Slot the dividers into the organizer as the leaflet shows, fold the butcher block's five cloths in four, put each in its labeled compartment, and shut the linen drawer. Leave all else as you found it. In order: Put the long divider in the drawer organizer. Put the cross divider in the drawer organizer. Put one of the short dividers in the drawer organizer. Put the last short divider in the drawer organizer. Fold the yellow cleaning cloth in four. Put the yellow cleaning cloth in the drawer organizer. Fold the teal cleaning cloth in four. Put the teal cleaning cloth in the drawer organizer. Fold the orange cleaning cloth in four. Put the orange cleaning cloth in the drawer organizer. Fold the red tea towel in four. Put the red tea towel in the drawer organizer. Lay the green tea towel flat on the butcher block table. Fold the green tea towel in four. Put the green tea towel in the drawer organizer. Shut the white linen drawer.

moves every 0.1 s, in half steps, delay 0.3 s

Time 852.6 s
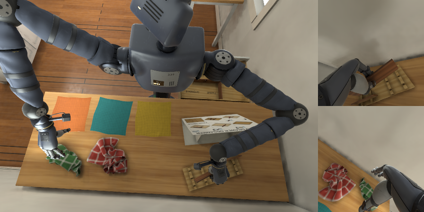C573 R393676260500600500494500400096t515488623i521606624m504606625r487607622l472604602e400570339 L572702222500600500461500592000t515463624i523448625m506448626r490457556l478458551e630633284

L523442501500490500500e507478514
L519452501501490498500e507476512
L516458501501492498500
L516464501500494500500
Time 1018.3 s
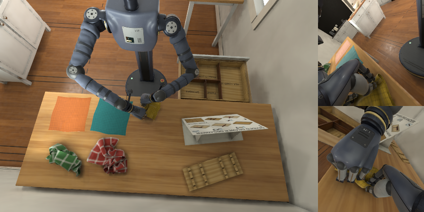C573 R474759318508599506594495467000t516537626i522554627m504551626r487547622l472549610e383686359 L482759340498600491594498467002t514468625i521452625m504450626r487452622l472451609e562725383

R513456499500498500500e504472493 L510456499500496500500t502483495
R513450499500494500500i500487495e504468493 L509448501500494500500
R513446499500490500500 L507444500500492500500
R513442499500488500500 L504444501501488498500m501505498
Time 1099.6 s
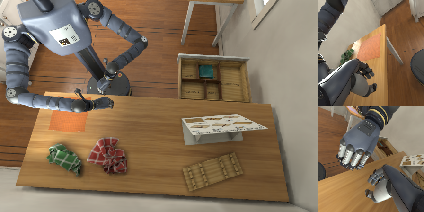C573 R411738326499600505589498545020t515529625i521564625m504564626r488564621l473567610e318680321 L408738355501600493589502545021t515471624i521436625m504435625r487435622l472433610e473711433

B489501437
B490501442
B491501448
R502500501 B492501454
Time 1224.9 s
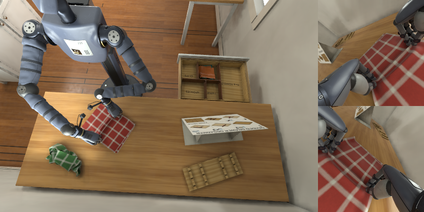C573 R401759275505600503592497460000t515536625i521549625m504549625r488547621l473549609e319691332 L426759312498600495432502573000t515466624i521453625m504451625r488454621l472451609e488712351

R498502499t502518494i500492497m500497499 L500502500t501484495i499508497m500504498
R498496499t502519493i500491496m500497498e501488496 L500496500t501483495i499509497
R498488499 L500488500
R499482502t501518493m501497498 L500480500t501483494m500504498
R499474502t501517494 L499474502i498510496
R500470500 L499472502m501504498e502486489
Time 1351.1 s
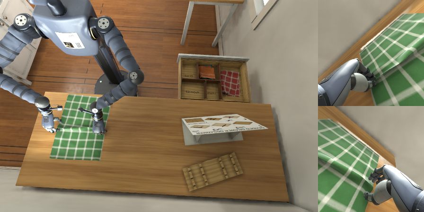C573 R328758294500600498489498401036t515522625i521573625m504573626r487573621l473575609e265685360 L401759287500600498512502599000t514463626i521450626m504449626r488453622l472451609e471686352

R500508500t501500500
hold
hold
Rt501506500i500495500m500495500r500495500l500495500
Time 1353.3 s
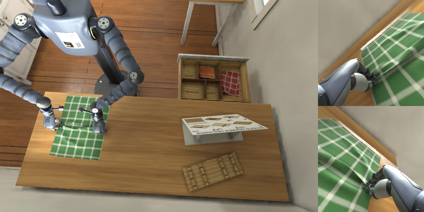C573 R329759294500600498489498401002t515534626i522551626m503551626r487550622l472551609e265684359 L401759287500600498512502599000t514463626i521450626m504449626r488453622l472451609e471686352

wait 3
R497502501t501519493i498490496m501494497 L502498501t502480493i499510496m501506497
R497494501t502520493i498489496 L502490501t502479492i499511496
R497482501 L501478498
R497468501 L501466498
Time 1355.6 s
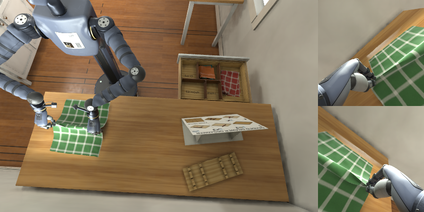C573 R328741294499600495485495401000t515538625i520552626m504552626r487547622l472549609e262676360 L401740284499600495516505599000t515462625i522449626m504449626r488453622l472451609e473676352

R496436495489512502500 L492438468488512504500
R496440492488514504500 L489440459488514504500
R495446489488516504500 L483444450488516504500
R496452485488518504500 L481450439488518504500
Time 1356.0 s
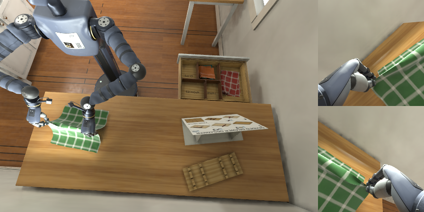C573 R327726293497599486479486403000t515538625i520552626m504552626r487547622l472549609e261670360 L399726279497599486522515597000t515462625i522449626m504449626r488453622l472451609e475670352

R497454479489520505500 L479454431488520504500
R497456476489522505500e532476478 L476458424488522504500
R497458476488524507500 L476458421487522505500
R498462477488522507500 L475460426487522508500
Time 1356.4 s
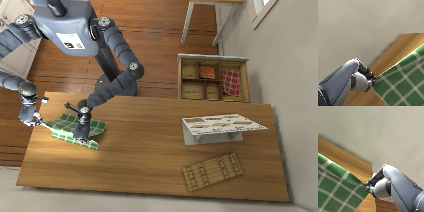C573 R326714291493597478468476408000t515538625i520552626m504551626r487547622l472549609e263666358 L396713268492597478532524592000t515462625i522449626m504449626r488453622l472451609e472667350

R500464478488520507500 L475464433488520507500
R501468481488518507500 L479468442488518507500
R503474485490516508500 L480474451488516507500
R503478488490512508500 L486480459488512507500
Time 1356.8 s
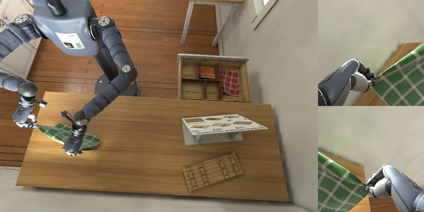C573 R325704285483594471453466418000t515538625i520552626m504551626r487547622l472549609e272662353 L389703250483594471547534582000t515462625i522449626m504449626r488453622l472451609e460666344

R502480489490510508500 L488482468488510507500
R500486493490508508500 L491484474487508508500
R502488494490506508500 L491490482490506508500
R502494497492504504500 L497494491
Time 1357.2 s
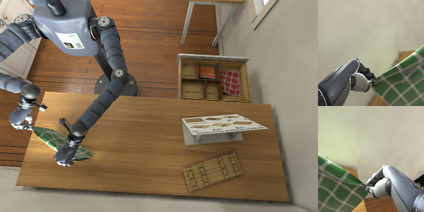C573 R325699282476591467447459426000t515538625i520552626m504551626r487547622l472549609e276660351 L385698240476591467553541574000t514462625i522449626m504449626r488453622l472451609e453669341

L499498497
L500500500497500501500
hold
hold
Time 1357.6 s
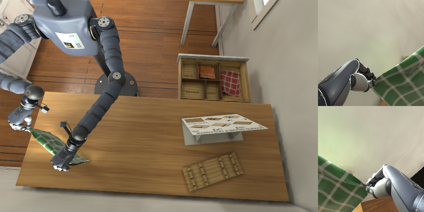C573 R325696280470588462446452431000t515538625i520552626m504551626r487547622l472549609e279660349 L384696236470588463554548569000t514462625i522449626m504449626r488453622l472451609e449672340

hold
hold
hold
hold
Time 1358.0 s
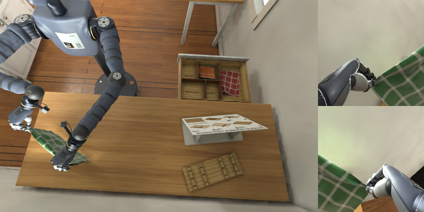C573 R325696280470587462446451431000t515538625i520552626m504551626r487547622l472549609e279660349 L384696236470587462554549568000t514462625i522449626m504449626r488453622l472451609e449672340

hold
hold
hold
hold
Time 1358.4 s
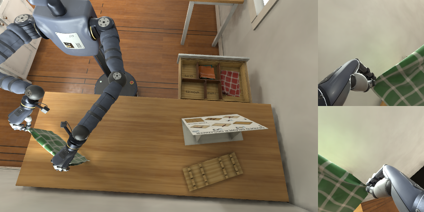C573 R325696280470587462446451431000t515538625i520552626m504551626r487547622l472549609e279660349 L384696236470587462554549568000t514462625i522449626m504449626r488453622l472451609e449672340

hold
hold
hold
hold
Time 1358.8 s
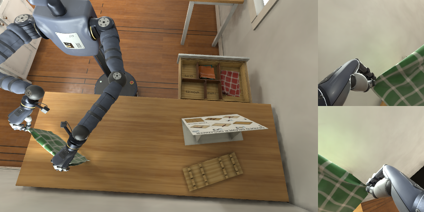C573 R325696280470587462446451431000t515538625i520552626m504551626r487547622l472549609e279660349 L384696236470587462554549568000t514462625i522449626m504449626r488453622l472451609e449672340

hold
hold
hold
hold
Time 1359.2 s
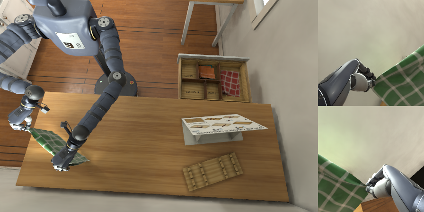C573 R325696280470587462446451431000t515538625i520552626m504551626r487547622l472549609e279660349 L384696236470587462554549569000t514462625i522449626m504449626r488453622l472451609e449672340

R502506504 L502506504
R504514508 L506512509
R508522513503500499500e504504498 L509522511e520500506
R512526515 L513526513503500499500e520504506
R515530520504500498500 L515530520504500498500e524508507
R519534525505500496500 L519536525505500496500e533506512
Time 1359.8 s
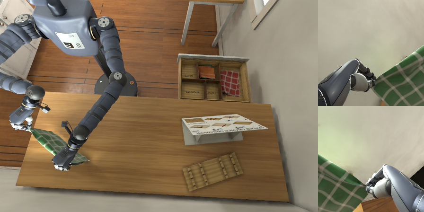C573 R325698281470587462446452431000t515538625i520552626m504551626r487547622l472549609e279661349 L384697237470587462554549568000t514462625i522449626m504449626r488453622l472451609e450673340

R523532530506500494500 L522534532508500496500e538502516
R525530534506500494500 L525528534508500496500
R528526538506500494500 L528526538506500494500
R531524540506500494500e516500494 L530524542506500494500
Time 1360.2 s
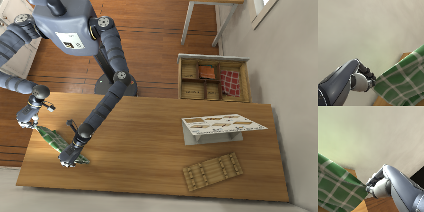C573 R329704285472589464445454430000t515538625i520552626m504551626r487547622l472549609e281663348 L387704241472589464555546570000t514462625i522449626m504449626r488453622l472451609e456674342

R530522542508500496500e520488492 L531522540506502494500e543496522
R529522539507500497500e523486491 L529524539508502496500
R529524539506500494500e524480492 L528522538507500497500
R526530539506500494500e522486493 L528530541508500496500
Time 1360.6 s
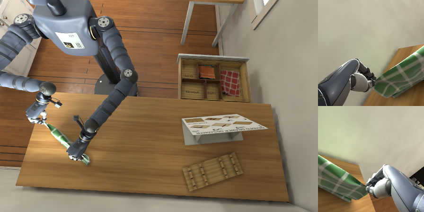C573 R335711293476592468443460428000t515538625i520552626m504551626r487547622l472549609e283665347 L393710249475591468556541572000t514462625i522449626m504449626r488453622l472451609e465674346

R526526537508500496500e522488493 L528528538506500494500
R529526536508500496500e527486492 L527524535506500494500
R528530538508500496500e529488493 L528532538506500494500
R527530535506502494500e529490493 L529530536508500496500
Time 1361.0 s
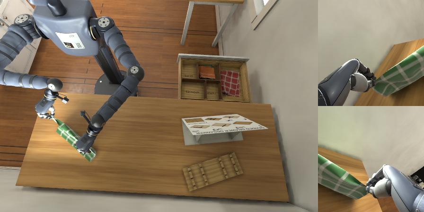C573 R341716301479594472442465426000t515538625i520552626m504551625r487547622l472549609e288662345 L400716257478594472558535574000t514462625i522449626m504449626r488453622l472451609e473674351

R527532535506500494500e533488493 L525532534508500496500
R525534534506500494500e531488494 L524534533506500494500
R522536532508500496500e535494495 L524538533506502494500
R523536530508500496500e531506494 L522536532506502494500
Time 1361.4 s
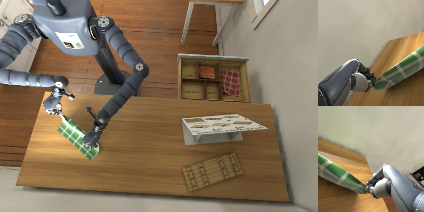C573 R347722309482596477441471425000t515538625i520552626m504551625r487547622l472549609e294660343 L406722265482595476559530575000t514462625i522449626m504449626r488453622l472451609e479674356

R523538530506500494500 L522538532508500496500
R522540532506500494500 L523540530508500496500
R520540531506500494500 L522540529506500494500
R522540529508500496500 L522540529506500494500
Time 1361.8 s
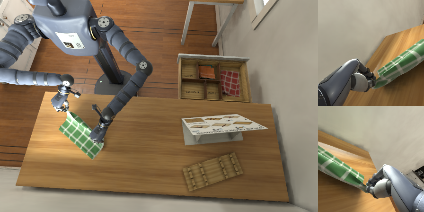C573 R352730316485597481440476424000t515538625i520552626m504551625r487547622l472549609e301659342 L411730272485597481560524576000t514462625i522449626m504449626r488453622l472451609e484675359

R521542526508500496500 L522542529506500494500
R521544526506500494500 L518544527506500494500
R518544527505500496500e520530499 L518544527506500494500
R517544526505500496500e520524499 L517544526508500496500
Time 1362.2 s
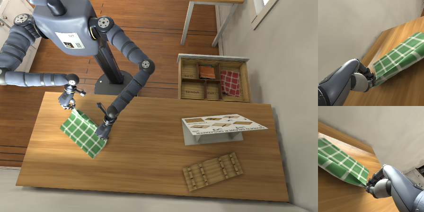C573 R357739323489598486439482423000t515538625i520552626m504551625r487547622l472549609e305666341 L416738278489598486561518577000t514462625i522449626m504449626r488453622l472451609e487677363

R516540523506500494500e512528501 L517540521505500496500
R515536520506500494500e501540503 L515536520505500496500
R513528516505500496500 L513528516505500496500
R510524514 L510522514
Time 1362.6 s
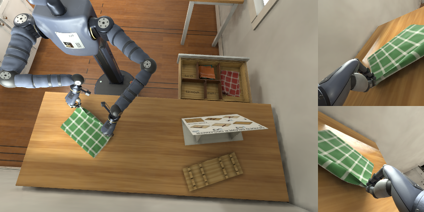C573 R362750329493599491439488422000t515538625i520552626m504551625r487547622l472549609e309674341 L421749285493599491562512578000t514462625i522449626m504449626r488453622l472451609e489680366

R507518512 L508518510
R506514509 L506514509
L504508505
hold
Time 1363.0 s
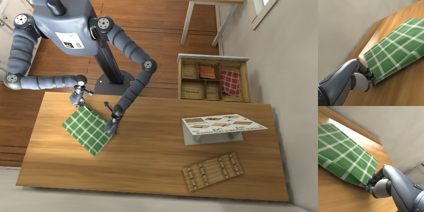C573 R364755332495600494438492422000t515538625i520552626m504551625r487547622l472549609e310679341 L423754288495600493562509578000t514462625i522449626m504449626r488453622l472451609e490681367

hold
hold
hold
hold
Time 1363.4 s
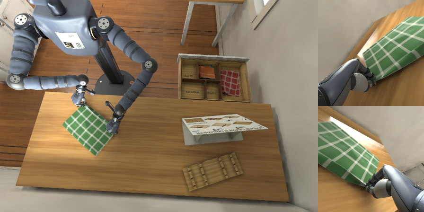C573 R365757333495600494438492422000t515538625i520552626m504551625r487547622l472549609e311681341 L424756289495600493562509578000t514462625i522449626m504449626r488453622l472451609e490682368

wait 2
R502500504 L502502504
R506502509 L506504509
R509506511 L508506513
R511506512 L510506514
R510506514 L511506512
